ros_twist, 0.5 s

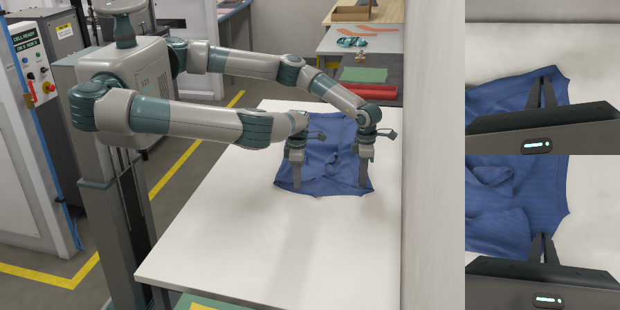R 533 188 834, 0 0 -100, 16 -99 0, 7. L 753 264 836, 0 0 -100, 16 -99 0, 8. Base. Camera 803 -1069 1687, -33 81 -49, 94 34 -7

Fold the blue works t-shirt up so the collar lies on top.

right_twist: {linear: {x: 0.000, y: -0.001, z: 0.003}, angular: {x: 0.00, y: 0.00, z: 0.00}}
right_gripper: {position: 0.009}
left_twist: {linear: {x: 0.001, y: 0.000, z: 0.003}, angular: {x: 0.00, y: 0.00, z: 0.00}}
left_gripper: {position: 0.009}
cmd_vel: {linear: {x: 0.000, y: 0.000}, angular: {z: 0.000}}
